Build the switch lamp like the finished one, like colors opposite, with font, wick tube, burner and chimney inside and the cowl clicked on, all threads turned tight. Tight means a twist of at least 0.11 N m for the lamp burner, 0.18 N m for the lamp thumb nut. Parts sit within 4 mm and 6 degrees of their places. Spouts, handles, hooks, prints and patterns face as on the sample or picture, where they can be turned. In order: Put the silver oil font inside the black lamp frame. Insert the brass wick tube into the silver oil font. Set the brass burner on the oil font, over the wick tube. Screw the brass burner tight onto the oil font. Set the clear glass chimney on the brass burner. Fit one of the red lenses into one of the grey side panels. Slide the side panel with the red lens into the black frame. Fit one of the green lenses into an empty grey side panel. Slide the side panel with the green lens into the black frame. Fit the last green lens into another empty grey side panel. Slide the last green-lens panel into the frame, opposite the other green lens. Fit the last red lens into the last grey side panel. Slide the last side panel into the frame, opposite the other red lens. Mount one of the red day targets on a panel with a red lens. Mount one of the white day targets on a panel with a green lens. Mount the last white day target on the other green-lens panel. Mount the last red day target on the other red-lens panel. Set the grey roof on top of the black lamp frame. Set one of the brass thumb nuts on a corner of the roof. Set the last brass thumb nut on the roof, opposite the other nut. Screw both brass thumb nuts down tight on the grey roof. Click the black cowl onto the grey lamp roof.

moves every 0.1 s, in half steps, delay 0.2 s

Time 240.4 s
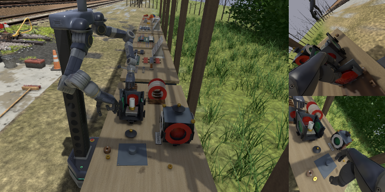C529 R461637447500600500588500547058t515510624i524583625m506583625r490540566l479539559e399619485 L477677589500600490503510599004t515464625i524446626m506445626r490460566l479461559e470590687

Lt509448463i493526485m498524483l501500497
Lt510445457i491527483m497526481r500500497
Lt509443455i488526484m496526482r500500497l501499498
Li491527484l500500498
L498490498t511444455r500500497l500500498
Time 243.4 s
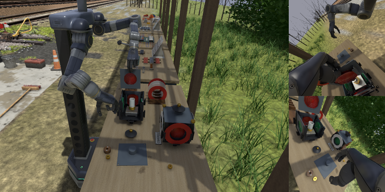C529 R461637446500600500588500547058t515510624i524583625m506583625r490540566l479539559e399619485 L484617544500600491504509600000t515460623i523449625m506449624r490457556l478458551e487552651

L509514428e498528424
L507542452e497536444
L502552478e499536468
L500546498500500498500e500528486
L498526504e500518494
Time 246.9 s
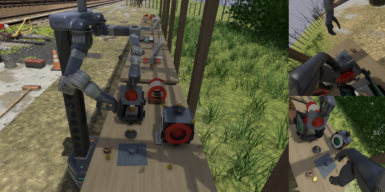C529 R461637446500600500588500547058t515510624i524583625m506583625r490540566l479539559e399619485 L487637521497600494503506600000t514460623i523449625m506449624r490457556l478458551e487569626

L496574504t510448460i492529481m498526480
L498572504e490550488
L498570504e488548488
L496556502e488540488
L496540502e490528488
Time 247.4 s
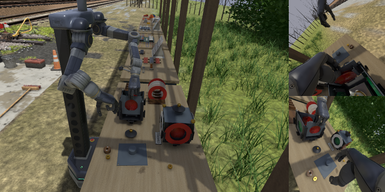C529 R461637446500600500588500547058t515510624i524583625m506583625r490540566l479539559e399619486 L487658521497600494503506600000t514460623i523449625m506449624r490457556l478458551e485580623

L498526504
L498516504
hold
hold
hold
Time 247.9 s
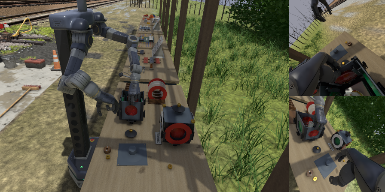C529 R461637446500600500588500547058t515510624i524583625m506583625r490540566l479539559e399619485 L487667521497600494503506600000t514460623i523449624m506449624r490457556l478458551e482588622

Lt507457473i494523487m498520486
Lt502484494i498508497m500507496
Lt500501500i500499500m500499500
Lt500502500i500498500m500498500
Lt500503499i500497499m500497499
Lt500504499i500497499m500497499
Lt500508500i500491500m500491501r500502504l500501504
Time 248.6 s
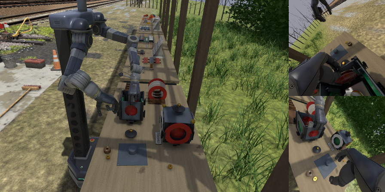C529 R461637446500600500588500547058t515510624i524583625m506583625r490540566l479539559e399619485 L487667521497600494503506600000t514462624i524447625m506447624r490457556l478458551e482588622

Lt501508501i500492501m500493502r500501504l500501503
L498486502t501511501i500491501m500491501r500502507l501502506
L498464502t500504501r500501504l500500503
L502448508m500496500r500500503l500500503
L506444518t500498500r500500502l500500502
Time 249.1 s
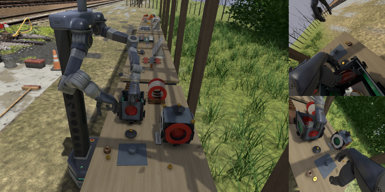C529 R461637446500600500588500547058t515510624i524583625m506583625r490540566l479539559e399619485 L487666521497600494503506600019t515472624i524438625m506438625r490459560l478460555e483587622

L517456534e513472534
L533476557t500499500r500500502e513486548
L545494575r500500502l501500501e511502564
L550500583
L552502587r500501501
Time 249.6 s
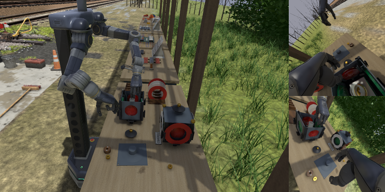C529 R461637446500600500588500547058t515510624i524583625m506583625r490540566l479539559e399619485 L492655528498600494503506600023t515472624i524435625m506434625r490459565l478460558e486580630

L554502589498500498500l500501501
L554504589e493516568
L552502589e491512560
L552504589e487512558
L554504589e485516552
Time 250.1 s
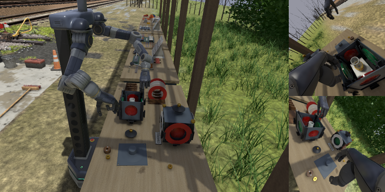C529 R461637447500600500588500547058t515510624i524583625m506583625r490540566l479539559e399619485 L507656551499600493503507600023t515472624i524435625m506434625r490460566l479461560e486584651

L556502589e485514544
L554502589500500500500e485514538
L554502589e485512532
L554504589498500498500e487510526
L552504587
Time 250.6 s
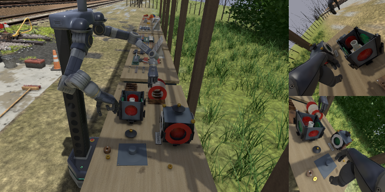C529 R461637446500600500588500547058t515510624i524583625m506583625r490540566l479539559e399619485 L522657575499600493503507600023t515472624i524435625m506434625r490460566l479461560e482588665

L550502585
L545510573
L533524557
L519536534
L508540516
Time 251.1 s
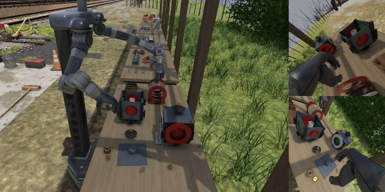C529 R461637447500600500588500547058t515510624i524583625m506583625r490540566l479539559e399619485 L537658598499600491503509600023t515472624i524435625m506434625r490460566l479461560e480591670

L500532504e500510484
L496516502
hold
hold
L498508502500498498500t500495500i500505500m500504500
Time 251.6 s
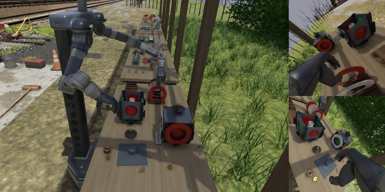C529 R461637446500600500588500547058t515510624i524583625m506583625r490540566l479539559e399619485 L540667602499600492503508600023t515472624i524435625m506434625r490460566l479461560e480595666

L500520502
L498526502i500505500m500504500
L498526500t500496500i500505500m500504500
L498520500t500496500i500505500m500504500
L498510502t500496500i500505500m500505500
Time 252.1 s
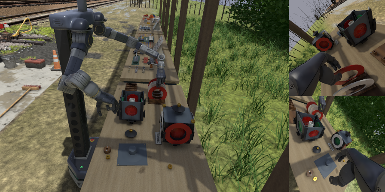C529 R461637446500600500588500547058t515510624i524583625m506583625r490540566l479539559e399619485 L540671602500600492502508600014t515468624i524440625m506438625r490460566l479461560e479597665

Lt500496500i500505500m500505500
L496500504t500496500i500505500m500505500
Lt500496500i500505500m500505500
Lt500501500i500501500m500505500
Lt502478491i497512495m499509495r500500498l500499499
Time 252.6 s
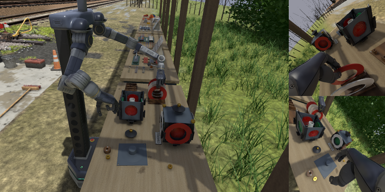C529 R461637446500600500588500547058t515510624i524583625m506583625r490540566l479539559e399619485 L540674602500600492502508600001t515462624i524446626m506446625r490460566l479461560e479598663

Lt506457474i494522488m498518487r500500497l501500497
Lt510446456i492528481m497525480
L498496502498500500500t511448458i492528482r500500497l501500497
L498488502i492530481r500500497l501500497
L496478502m497526481
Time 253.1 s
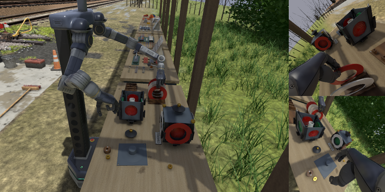C529 R461637446500600500588500547058t515510624i524583625m506583625r490540566l479539559e399619485 L540674602500600492502508600000t515459623i523448625m506448624r491460563l479461557e479598663

L496470502r500500497l500500498
L498468502
L498478504r499500497l500500498
hold
hold
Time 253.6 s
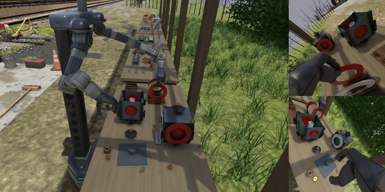C529 R461637446500600500588500547058t515510624i524583625m506583625r490540566l479539559e399619485 L540668602500600491502509600000t515459623i524448625m506448624r491460559l479461554e479596666

Lr500499499l500499499
L498494502
L498474502e506480506
L498448502t510450459r500499499l500499499
L496420502
L492400496
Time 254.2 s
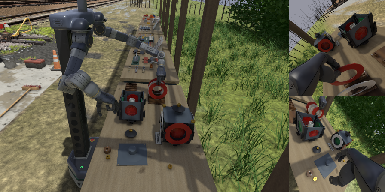C529 R461637446500600500588500547058t515510624i524583625m506583625r490540566l479539559e399619485 L540664602500600491502509600000t515459623i524448625m506448624r490460557l479460552e479595667

L486394486t510450460r500498499l500499499e508440524
L479396472
L469408453
L461420439
L453436427e512462484
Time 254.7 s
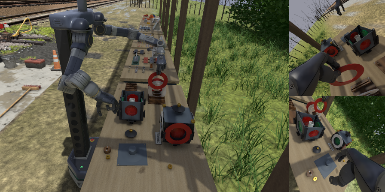C529 R461637447500600500588500547058t515510624i524583625m506583625r490540566l479539559e399619485 L537638597500600491502509600000t515459623i524448625m506448624r490458556l478458551e481581675

L448450419e514460476
L444460413e513468472
L442466413e515472464
L442468413498500500500e517472456
L442470413e515474450
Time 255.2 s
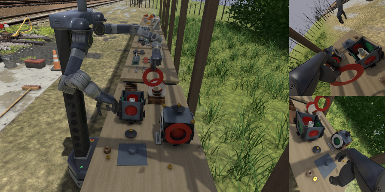C529 R461637446500600500588500547058t515510624i524583625m506583625r490540566l479539559e399619485 L524624575500600491502509600000t515459623i524448625m506448624r490457556l478458550e484570670

L444468413498500500500e513472446
L442470413e511470440
L444468413e509470432
L444468413e505472430
L444470413498500500500e501474426
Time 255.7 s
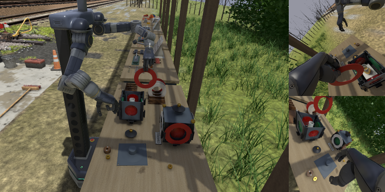C529 R461637446500600500588500547058t515510624i524583625m506583625r490540566l479539559e399619485 L509616550500600491502509600000t515459623i524448625m506448624r490457556l478458550e487562656

L442474413e498476422
L442488413e494486420
L444508417e490496420
L453540431e489514430
L465568447e491532444
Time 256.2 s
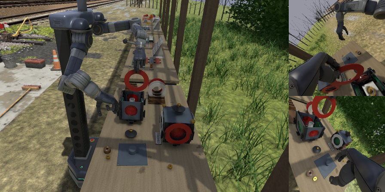C529 R461637446500600500588500547058t515510624i524583625m506583625r490540566l479539559e399619485 L494611526499600490502510599000t515459623i524448625m506448624r490457556l478458550e487555636

L479590472e497552464
L488602490e498562478
L494606500e496564482
L496600502e492560486
Re504498496 L498576502e494548490
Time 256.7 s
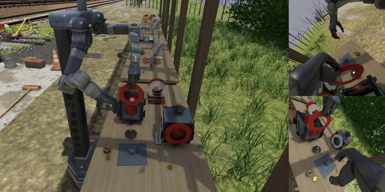C529 R461637446500600500588500547058t515510624i524583625m506583625r490540566l479539559e399618486 L487633515499600490503510599000t515459623i524448625m506448624r490457556l478458550e486565622

L496552502
L496528504
hold
hold
hold
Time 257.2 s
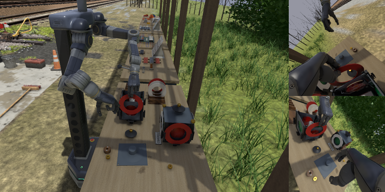C529 R461637446500600500588500547058t515510624i524583625m506583625r490540566l479539559e399619485 L487649515500599490502510599000t515459623i524448625m506448624r490457556l478458550e484576620

L498498504498500500500
L498500506
L498504508496500500500
L496506510
L496506512496500500500t509450461i491531480r499499500
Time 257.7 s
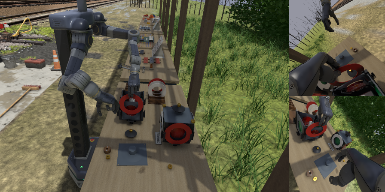C529 R461637446500600500588500547058t515510624i524583625m506583625r490540566l479539559e399619485 L487649515500599489502511599000t515459623i524448625m506448624r490457556l478458550e485577621

L498508512
L498508510498500500500
L498506508
L498508506498500500500
L496510504
